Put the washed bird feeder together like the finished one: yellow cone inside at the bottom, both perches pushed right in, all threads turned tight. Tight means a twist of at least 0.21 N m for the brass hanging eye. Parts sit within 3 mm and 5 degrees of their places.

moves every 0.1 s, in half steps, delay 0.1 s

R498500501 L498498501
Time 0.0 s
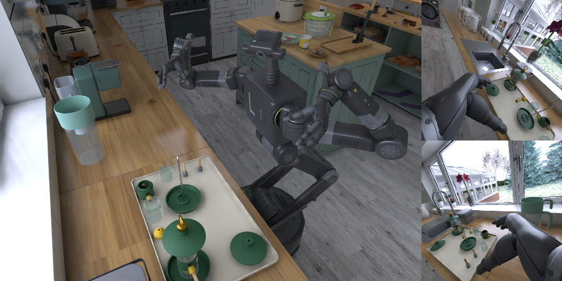C538 R462641525531558425419474447096t515488623i521606624m504606625r487607622l472604602e466684621 L562639436417555492483490598096t515512623i521394624m504394625r487393622l472396602e653664450

R498496501 L498494501
R499484502e505482505 L500486500e509484513
R502470501e510466509 L502474501e516470519
R501458502e513454512 L503462503e520454518
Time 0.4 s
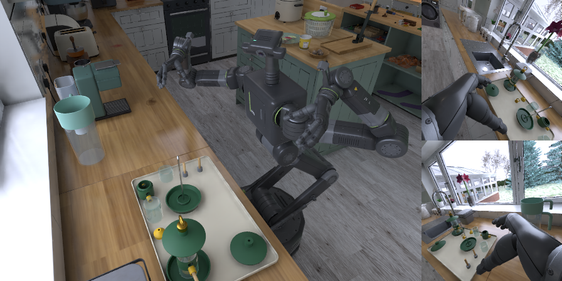C538 R462639525531558425420474447096t515488623i521606624m504606625r487607622l472604602e466683622 L563637436417554492483490598096t515512623i521394624m504394625r487393622l472396602e654663451

R501454502e514450508 L501452502499500502500e517444515
R500446500499500502500e513442506 L498444499e515434514
R496448499e511444505 L496446499e513436512
R494454498e511450505 L496454499e511442507
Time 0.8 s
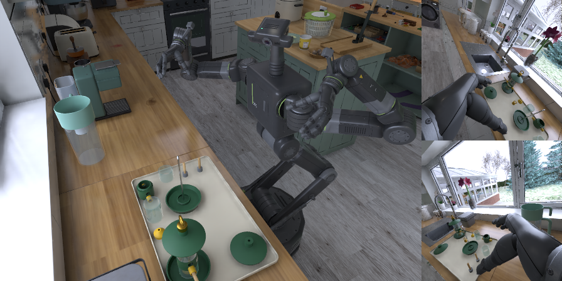C538 R464628526530558425420473447096t515488623i521606624m504606625r487607622l472604602e469671623 L563626437416554491484490598096t515512623i521394624m504394625r487393622l472396602e658651455

R496458501e511454505 L496456501e511446505
R496456499e510452503 L496454501e509444506
R496458499e509454504 L496456499e509446506
R496456499501500498500e508452502 L496454499e507444504
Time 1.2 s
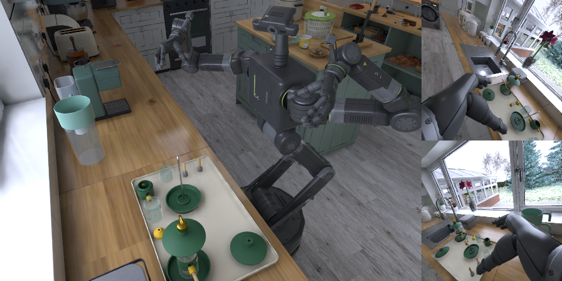C538 R463618525530558425420473447096t515488623i521606624m504606625r487607622l472604602e471661624 L563617437416554491484490598096t515512623i521394624m504394625r487393622l472396602e660639456

R496458501e509452504 L496456499501500498500e507444504
R496456501e507452504 L496454501e507444506
R494460500e507458504 L496460501e507452506
R496458499e506456502 L496456501e505452505
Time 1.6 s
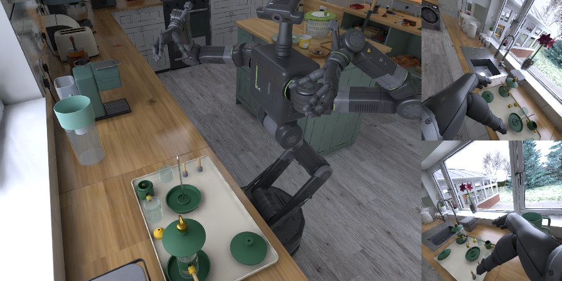C538 R463609525531558425420473447096t515488623i521606624m504606625r487607622l472604602e473651625 L563607437417554492484490598096t515512623i521394624m504394625r487393622l472396602e661627457

R496460499e505456503 L496458499e505452505
R496460499e505456503 L496458499e505452505
R496462499e505456505 L496460499e506452508
R496468499e506460508 L496466499e506456508
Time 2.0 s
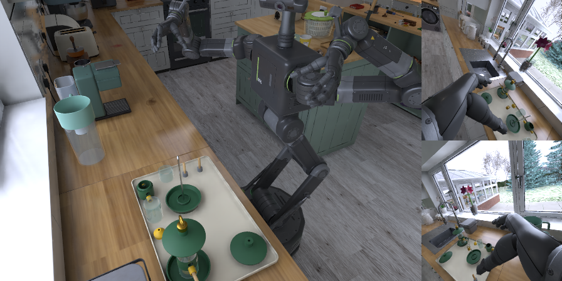C538 R463601525531558425420473447096t515488623i521606624m504606625r487607622l472604602e474641625 L563599437417554492484490598096t515512623i521394624m504394625r487393622l472396602e662617458

R496478501e504472507 L496476499e504470507
Re501486504 Le502484507
hold
L498498501
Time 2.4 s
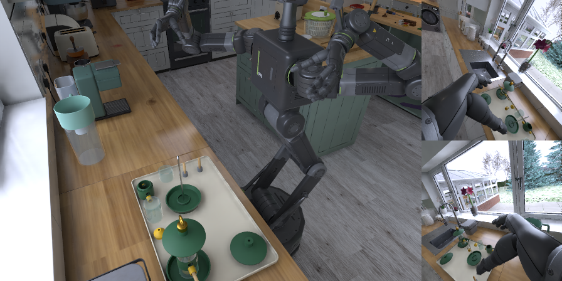C538 R462597525531558425420474447096t515488623i521606624m504606625r487607622l472604602e475635627 L562595436417554492483490598096t515512623i521394624m504394625r487393622l472396602e663610460

hold
hold
hold
B500502500
B501508502
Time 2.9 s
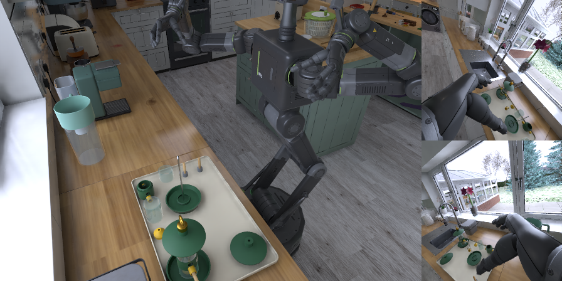C538 R462597525531558425420473447096t515488623i521606624m504606625r487607622l472604602e475635626 L563595437417554492484490598096t515512623i521394624m504394625r487393622l472396602e663610460

R499498498 B502517505
B503527508
B503536510
B504544512
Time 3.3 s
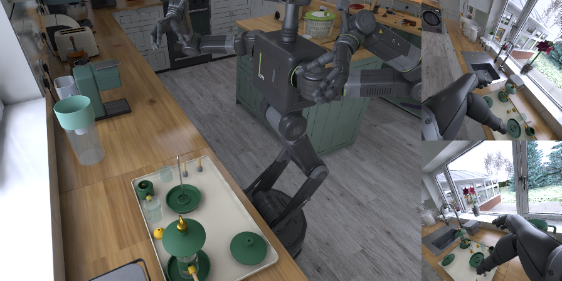C538 R465597516532558425421473445096t515488623i521606624m504606625r487607622l472604602e475635618 L566594429417555490482490598096t515512623i521394624m504394625r487393622l472396602e666610455

B505550513
B505554514
B505557515
B505560517
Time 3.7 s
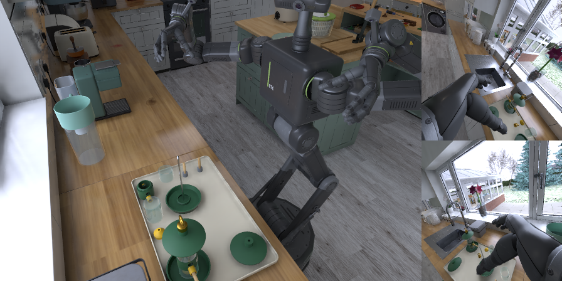C538 R472597489535558427423474442096t515488623i521606624m504606625r487607622l472604602e478635594 L577595406417554487478490597096t515512623i521394624m504394625r487393622l472396602e675610438

B505560517
B505558516
B505555514
B505551514
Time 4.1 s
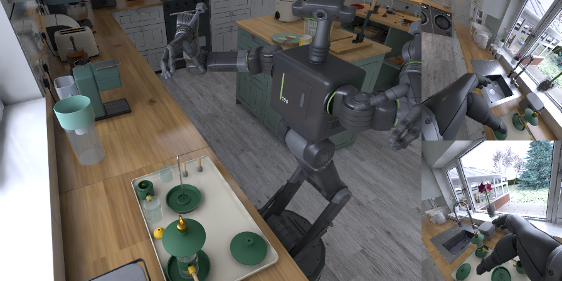C538 R483597458539559429426474438096t515488623i521606624m504606625r487607622l472604602e483635564 L592595381418554483473490596096t515512623i521394624m504394625r487393622l472396602e688610419

B504545512
B503537510
B503529508
B502519506
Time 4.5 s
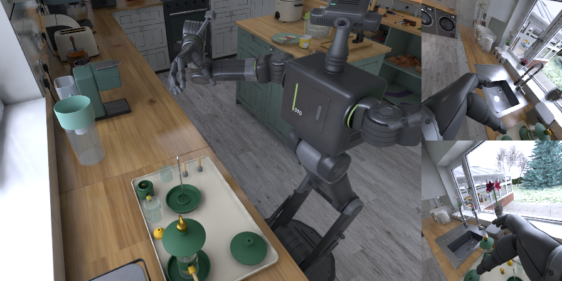C538 R491597437541559430428474436096t515488623i521606624m504606625r487607622l472604602e488635542 L603595363419554480470490595096t515512623i521394624m504394625r487393622l472396602e698610403

B501510503
hold
hold
hold
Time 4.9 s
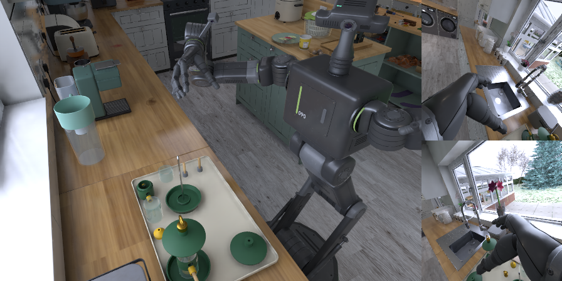C538 R492597433542558430429473435096t515488623i521606624m504606625r487607622l472604602e489636536 L605595361419554479469490595096t515512623i521394624m504394625r487393622l472396602e701610400

hold
hold
hold
hold
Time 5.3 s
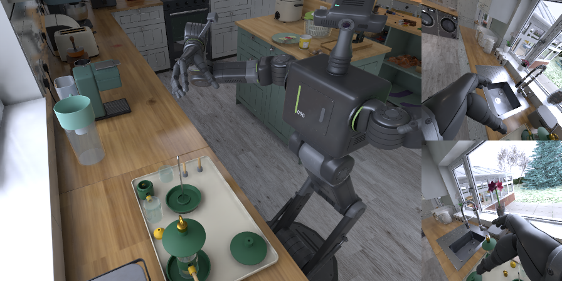C538 R492597433542558430429474435096t515488623i521606624m504606625r487607622l472604602e489635535 L605595361419554479469490595096t515512623i521394624m504394625r487393622l472396602e701610400

hold
hold
hold
L496498499
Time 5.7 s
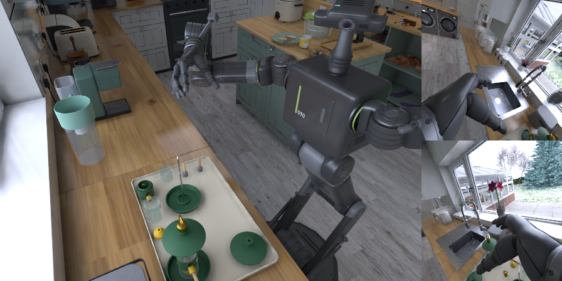C538 R492597433542558430429473435096t515488623i521606624m504606625r487607622l472604602e489635535 L605595361419554479469490595096t515512623i521394624m504394625r487393622l472396602e701610399

L495498495500502500500
L492496492499504502500e494504484
L487494488501506502500e493506471
L484494483501506502500e489506462
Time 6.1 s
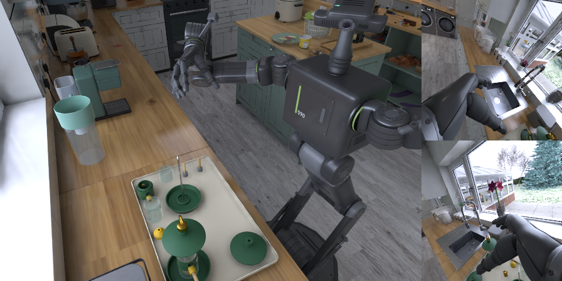C538 R492597434542558430429473435096t515488623i521606624m504606625r487607622l472604602e489635535 L604594360418554481471490595096t515512623i521394624m504394625r487393622l472396602e700611398

L479494478501508502500e485508455
L473494476503510503500e483510448
L468492473503512505500e475512439
L463492469503512505500e470512434
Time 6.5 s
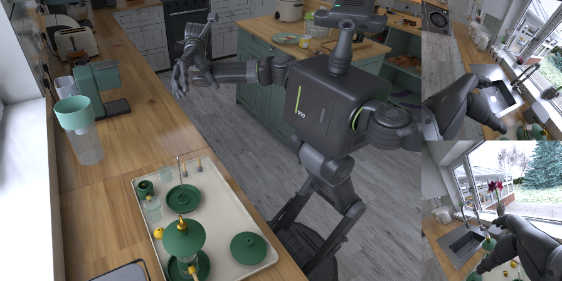C538 R492597433542558430429473435096t515488623i521606624m504606625r487607622l472604602e489635535 L600593356416552487477487597096t515512623i521394624m504394625r487393622l472396602e698612389

L457496466503514503500e465514431
L449498466503514503500e456516424
L441500466503516503500e445518419
L431502465504516501500e439518418
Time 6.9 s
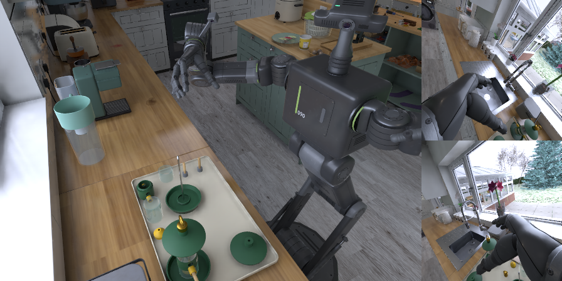C538 R492597433542558430429473435096t515488623i521606624m504606625r487607622l472604602e489635535 L591592349413550497488484598096t515512623i521394624m504394625r487393622l472396602e690615374

L424504467504516501500e430516421
L416508472504516501500e421516425
L407512475502518499500e408520424
L399516482503518497500e402518431
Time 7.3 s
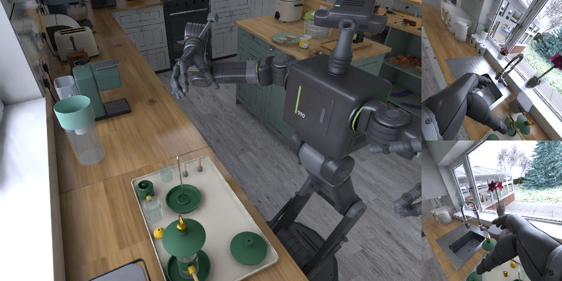C538 R492597433542558430429474435096t515488623i521606624m504606625r487607622l472604602e489635535 L575594342414550510501481598096t515512623i521394624m504394625r487393622l472396602e676619357

L390520492501518496500
L386524501502518494500
L381524510500518494500e383516457
Re500498500 L376528521498518491500e379510464
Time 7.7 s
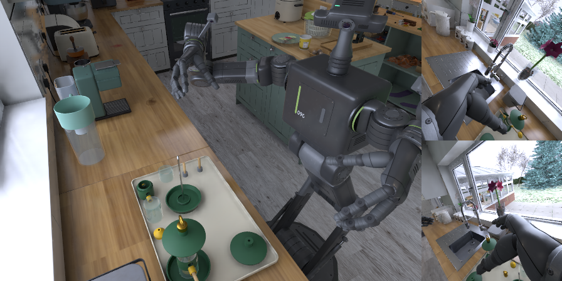C538 R492597433542558430429474435096t515488623i521606624m504606625r487607622l472604602e489635535 L552599340418553523514480597096t515512623i521394624m504394625r487393622l472396602e654622343

L380528532496518491500
L381530545494518490500
L384530554492518490500
L388532563490518491500
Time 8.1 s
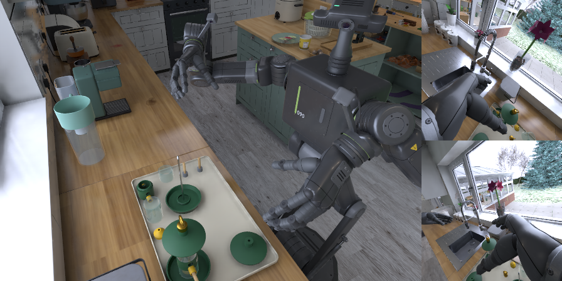C538 R492597433542558430429474435096t515488623i521606624m504606625r487607622l472604602e489635535 L526606347426559532525481595096t515512623i521394624m504394625r487393622l472396602e628624337

L392532573490518491500
L401530577490516491500
L410528582488516491500
L420526582487514493500
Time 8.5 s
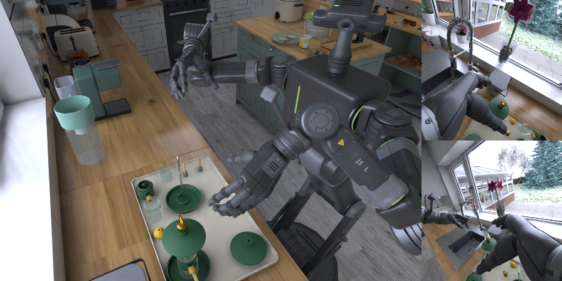C538 R492597433542558430429474435096t515488623i521606624m504606625r487607622l472604602e489635535 L503613362435567536536485592096t515512623i521394624m504394625r487393622l472396602e603625339

L428524582487514494500
L437522581487514494500
L447520577487512494500
L454518573486510496500
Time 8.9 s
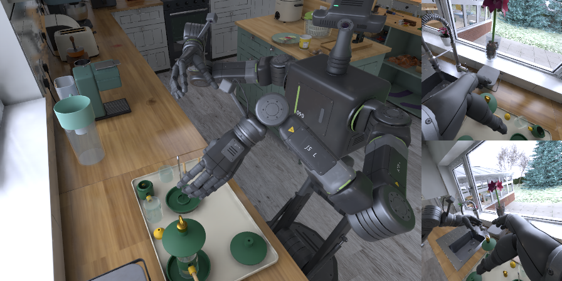C538 R492597433542558430429474435096t515488623i521606624m504606625r487607622l472604602e489635536 L488619379443574536545491589096t515512623i521394624m504394625r487393622l472396602e585625346

L462516564488510497500
L470514558490508497500e453504535
L479510548492506498500e461506531
L483510539492506498500
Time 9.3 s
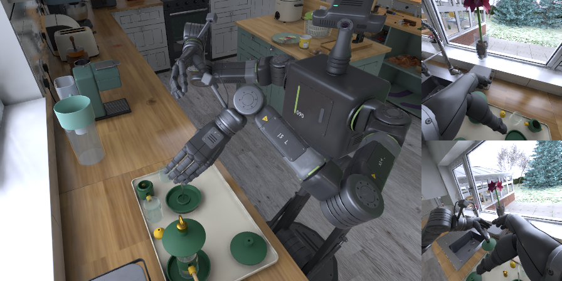C538 R492597433542558430429474435096t515488623i521606624m504606625r487607622l472604602e489635536 L480623392447578533551497586096t515512623i521394624m504394625r487393622l472396602e573624354

L488506528494504500500
L495504517
L500498508500502500500
hold
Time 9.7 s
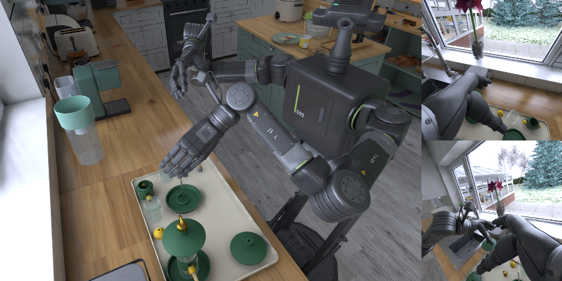C538 R492597434542558430429474435096t515488623i521606624m504606625r487607622l472604602e489635536 L477625397449580532553500585096t515512623i521394624m504394625r487393622l472396602e568625358

hold
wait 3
L506496500
hold
hold
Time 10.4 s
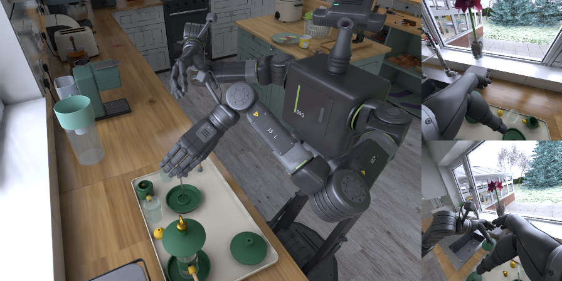C538 R492597433542558430429474435096t515488623i521606624m504606625r487607622l472604602e489635536 L477624397449580532553500585096t515512623i521394624m504394625r487393622l472396602e568625358

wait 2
Li499500500m500508500r500503501
Li497500500m500530494r500525500l501510505
Li495500500m501553474r501555484l504540505
Li495500500m502552453r502560458l507562484
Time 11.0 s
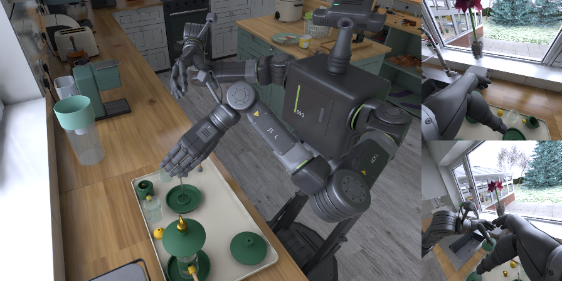C538 R492597433542558430429474435096t515488623i521606624m504606625r487607622l472604602e489635536 L478624397449580532553500585096t515512623i520394624m504405625r487400623l472397603e568625358

Lm502531457r502539446l506553457
Lm501510474r501514461l503526456
Ll500503472
Lr501500495l500500492
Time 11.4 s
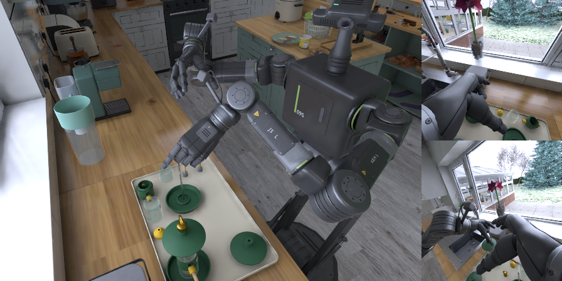C538 R492597433542558430429474435096t515488623i521606624m504606625r487607622l472604602e489635536 L478624397449580532553500585072t515512623i515395624m506456577r489460571l479462570e568625358

Rt500501501i500499501m500498500r500498500l500499501 L502498499t500499501i500506502l501499496
R496508509504510499500t500507501i500493501m500493500r500493500l500495503 L486510496t500493502i500510502
R484520521509524496500t500511501i500488501m500488500r500488500l500492504 L466524495t500488501
R473532532512536493500t500515501i500486501m500488500r500488500l500492504 L443542495t500487501i500505500l500500499
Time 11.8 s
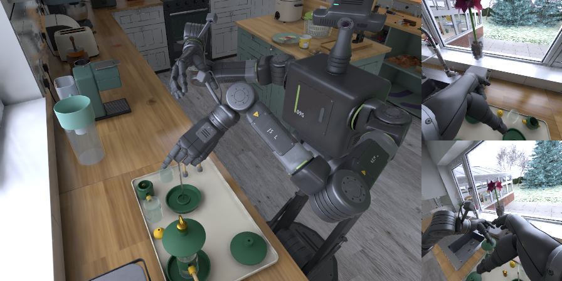C538 R491598434540559430427475437096t515490624i521603625m504604625r488604622l472603603e489635537 L476625397449580532553500585068t515511623i515400625m506456575r490460566l479461561e568625358

R467540539517544492500t500513500i500488500m500488500r500488500l501492504 L429554496i500503499
R462544544519550491500t500512500i500489500m500488500r500488500l501493503 L427570501i500504500
R462546544519552491500t500504500i500499500m500498500r500493500l501492502 L437578510t500501500i500508501m500500499
R462546542519552491500t501516500i500492500m500495500r500495500l500493501 L451586520t500502499i500502500e477538531
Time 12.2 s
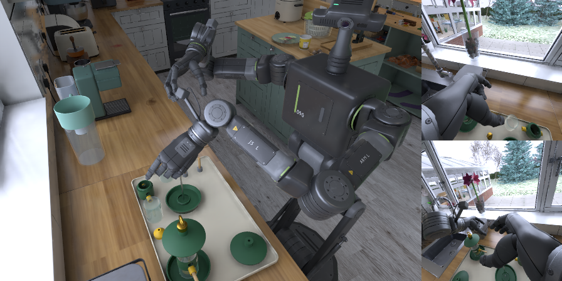C538 R483607442522565427410485459066t515507624i521587626m504588625r488588622l473592608e492632545 L462636396450580533553499584051t515497625i515407625m506456575r490460566l479461560e562630363

R465544540521550491500t500503500i500497500m500497500l500497500 L462590527499498502500t500493500i500507500e479540532
R465544538521550491500t500510500i500495500r500498500l499498500 L472592534t501479499i501517499m500500497r500500498l500500498e484542531
R463544540519552491500t499495500i500501500m500497500 L477594539t500500499i500497500m500500501r499500500l501500500e485544533
R461544537519550492500l500499500 L482594539m500500501l500500501e487544534
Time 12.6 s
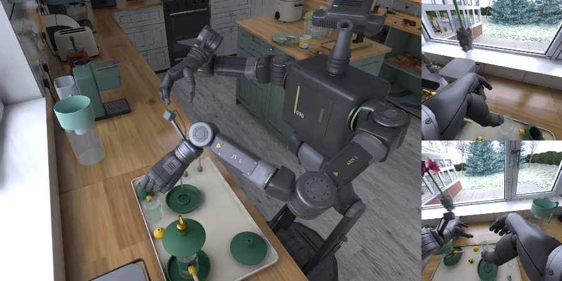C538 R473617451500574433400495494052t515515625i521581626m504584625r488583622l473586609e492630547 L453656401449580532553500585040t515491625i515417626m506456573r490460565l479461559e558639370

R462544535519548492500m500499500 L483594541t499512500r500500501l500500501e488546538
R469538531517542492500 L485592540e490544539
R477528525514534493500e496482491 L486590536t500502500e492542539
R488516513509520496500e499480498 L491578525
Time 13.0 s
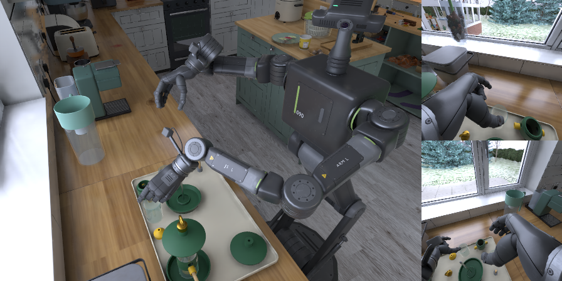C538 R464627459484582446404500528056t515512625i521582626m504582625r488583622l473585609e491629545 L448676410449580532553500585050t515498625i515409626m506456574r490460566l479461560e555648378

L498560514
L503534505
L502512499
hold
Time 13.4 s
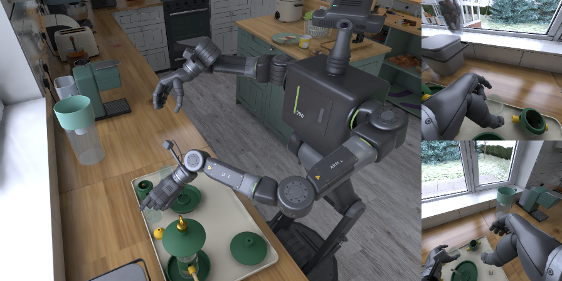C538 R462629461481585451407500537056t515511625i521582626m504582625r488583622l473585609e491626544 L447689414449580532553500585050t515498624i515409626m506456574r490460566l479461560e555654382

R502498499
hold
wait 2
R507496498
hold
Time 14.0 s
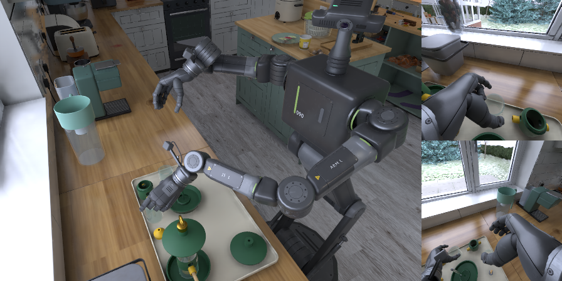C538 R462629461481585451407500537056t515511625i521582626m504582625r488583622l473585609e491626544 L447690413449580532553500585050t515498624i515409626m506456574r490460566l479461560e555654382

hold
hold
L504514499t500495500i500503500
L504528499t500494500i500504500
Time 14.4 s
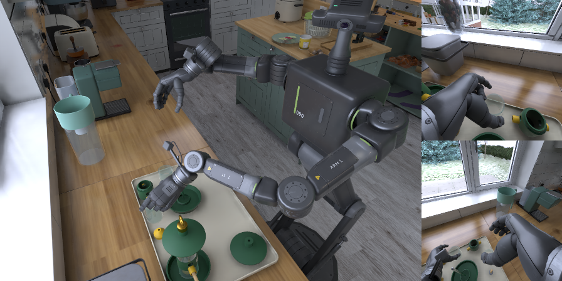C538 R462629461481585451407500537056t515511625i521582626m504582625r488583622l473585609e491626544 L447690413449580532553500585050t515498624i515409626m506456574r490460566l479461560e555654382

L504530501
L502518499t500495500i500504500
Lt500495500i500504500
Li500504500
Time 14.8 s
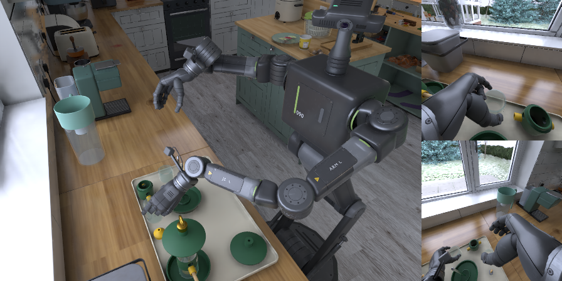C538 R462629461481585451407500537056t515511625i521582626m504582625r488583622l473585609e491626544 L447696413449580532553500585041t515491624i515414626m506456574r490460566l479461560e556657384

R504496499 L502498501t500496500i500504500
Li500504500
Lt500501500i500504500
Lt500497500
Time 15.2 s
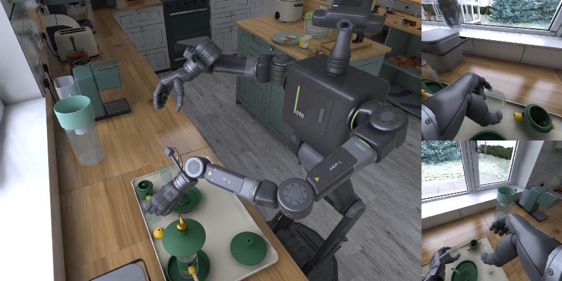C538 R462629461481585451407500537056t515511625i521582626m504582625r488583622l473585609e491626544 L447696414449580532553500585037t515489624i515418626m506456574r490460566l479461560e556657384

Lt500490499i500509499m500500497r500500498l500500498
Lt501482498i501515498r500500497l501500497
Lt501482498i501516498m500500497
L504492499t501481498i501518498m500500497r500500497l501499497
L504472499m500500497r500500497
R501500496 L511450499m500500497l500500498e498476485
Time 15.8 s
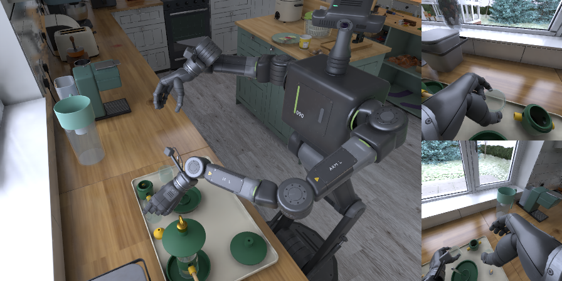C538 R462629461481585451407500537056t515511625i521582626m504582625r488583622l473585609e491626544 L447696414449580532553500585034t515487624i515419625m506456571r490460563l479461557e556657384

R495512478500504500500e495492488 L542444499i502518497m500500497r500500497l500500498
R488528458502508501500 L577452500
R481544437502510499500e483502446 L598466499m500500497r500499497l500499498
R475554423502512499500e482502435 L606472499
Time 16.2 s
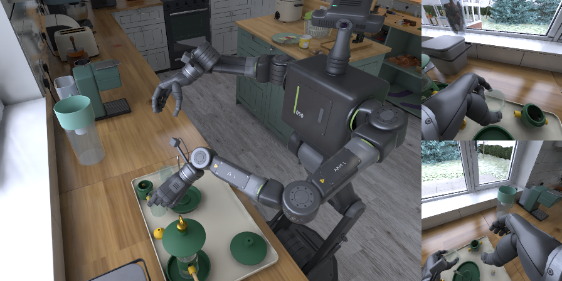C538 R461632457480585451408500539056t515511625i521582626m504582625r488583622l473585609e490625541 L454686414449580532553500585034t515487624i514419625m506456567r491460559l479460554e559655376

R472560418502514499500e484498427 L609476496i502518498m501500497l500499498
R472560420502514501500 L607478493r499499499
R472562418502514501500e490504419 L607478487
R472562420502514499500e495502416 L605480480m500499499r499499499l500499499
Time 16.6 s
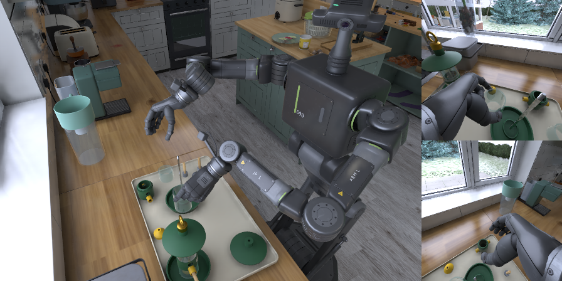C538 R454645440476586455412501547056t515511625i521582626m504582625r488583622l473585609e487626525 L476680413448580532553500585034t515487624i515419625m507456564r490459557l478459552e570656365

R472560418502514499500e500504407 L603478469
R474562419502514499500e507518405 L600474460e571488442
R482568421502514501500 L596480451r500499499e582484441
R487570424502516501500 L593474446e591476445
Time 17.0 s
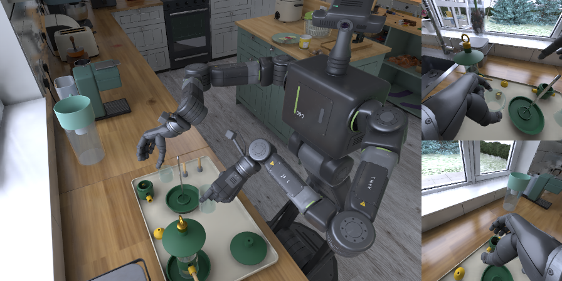C538 R448659423473588460417501556056t515511625i521582626m504582625r488583622l473585609e487628506 L497676408449580532553500585035t515487624i515419625m507455563r490458556l478458551e583656354

R498578429502516499500 L589478445e596476451
R509582434501514498500e530522411 L582478447e599472456
R520586441501514498500e535524416 L570484456
R528586449502514501500 L552486468
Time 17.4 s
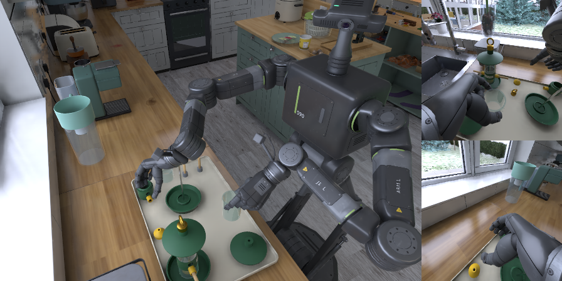C538 R447675408470588464424500565056t515511625i521582626m504582625r488583622l473585609e492633487 L516672396449580532553500585035t515487624i515419625m507455563r490457556l478458551e603651344

R532586457502514499500 L526492486
R529586462501512498500
R518574478500508500500 L499498502
R510556492
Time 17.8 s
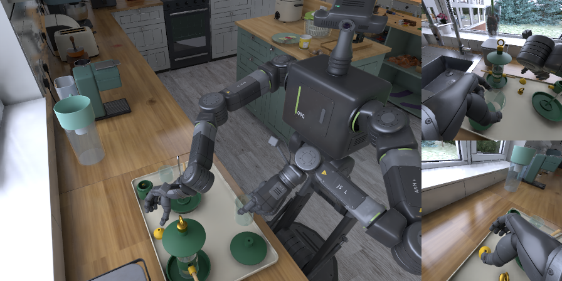C538 R453693398468589469430500572056t515511625i521582626m504582625r488583622l473585609e502641471 L523670392449580532553500585035t515487624i515419625m507455563r490457556l478458551e612648341

R504530501
L501496504
hold
hold
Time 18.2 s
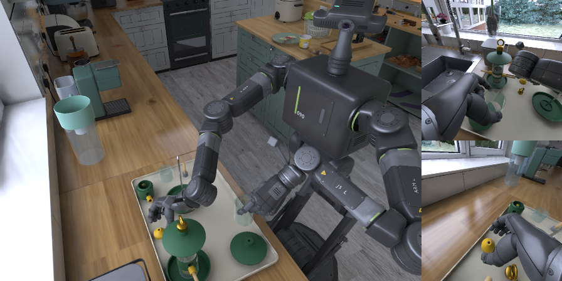C538 R454701396467589469432500573056t515511625i521582626m504582625r488583622l473585609e505645468 L523670392449580532553500585035t515487624i515419625m507455563r490457556l478458551e612648341

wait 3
R498496506 L498498506
hold
hold
R501498502
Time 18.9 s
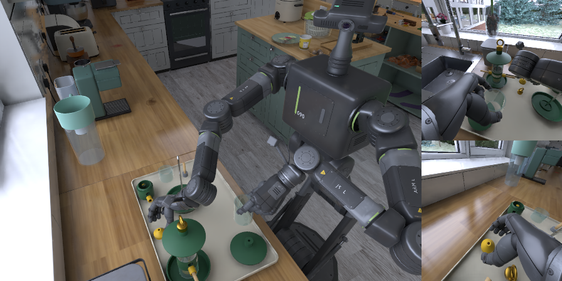C538 R454701397467589469432500573056t515511625i521582626m504582625r488583622l473585609e505645469 L522670392449580532553500585035t515487624i515419625m507455563r490457556l478458551e611648341

hold
hold
R501520504t500505500i500495500m500495500r500495500l500495500
R501542504
R501542504i500495500m500495500r500495500l500495500
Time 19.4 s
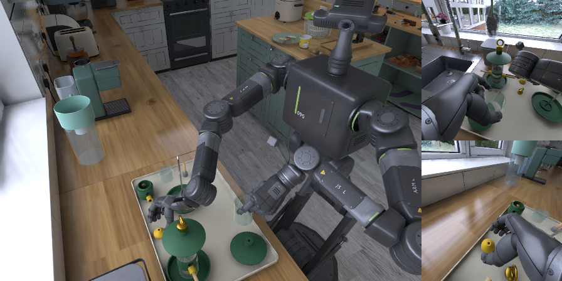C538 R454703397467589469431500573055t515512625i521582626m504581625r488582622l473584609e505646468 L522670392449580532553500585035t515487624i515419625m507455563r490457556l478458551e611648341

R501526502t500504500i500495500m500495500r500495500l500495500
R501512502t500504500i500494500m500495500r500495500l500495500
R504510501499500498500t500504500i500494500m500495500l500495500
R502510501t500504500i500494500m500495500r499496500l500495500
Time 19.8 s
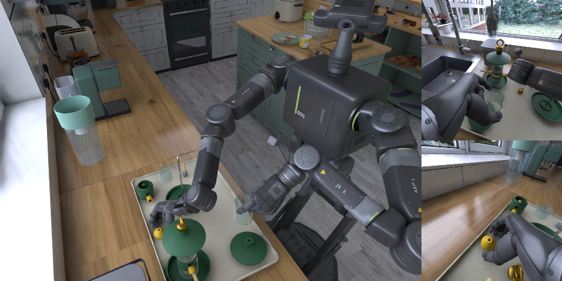C538 R453708397466589470432499573042t515518625i521574626m504574625r488577621l473576609e507648467 L522670392449580532553500585035t515487624i515419625m507455563r490457556l478458551e611648341

Rt500505500i500494500m500495500r499496500l500495500
Rt500505500i500494500m500495500l500495500
Rt500505500i500494500m500495500l500495500
Rt500500499i500494500m500499500l500495500
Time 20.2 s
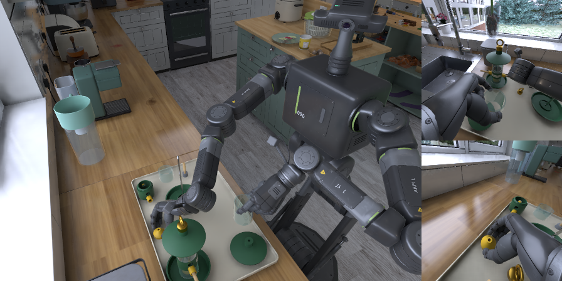C538 R453708397466589470432499573031t515522625i521567626m504569626r489575621l472570609e507648467 L522670392449580532553500585035t515487624i515419625m507455563r490457556l478458551e611648341

Rt500504499i500498499m500499499r499494501l500494500
Rt500510498i500497499m500498499r499488501
R504506499t501511498r499485501
R505484497i500497499m500497499
